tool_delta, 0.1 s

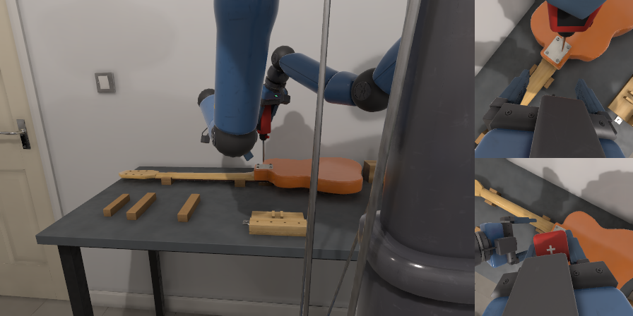R 89 136 998, -25 88 41, 86 0 52, 46. L 13 248 970, 46 83 30, 38 12 -92, 94. Base. Camera 391, -1 27 96, 100 2 0

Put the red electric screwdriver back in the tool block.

R486533489497500505490 L502502474506503503500 B500500500
